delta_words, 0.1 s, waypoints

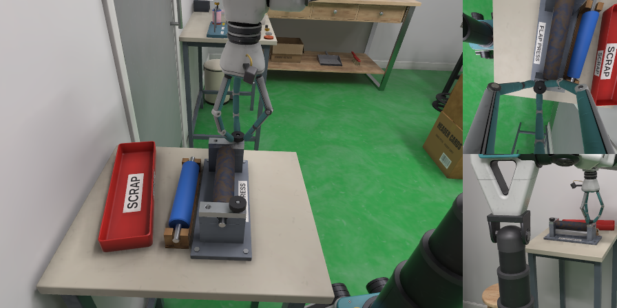R 27 354 541, 0 100 0, -92 0 38, 23, tips 0 -19 198, 15 9 199, -16 8 199. Camera 468, 2 60 80, 100 -3 0

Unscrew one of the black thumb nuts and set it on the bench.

R away 1 ccw 49 close 14t500513496i483489494m517492494
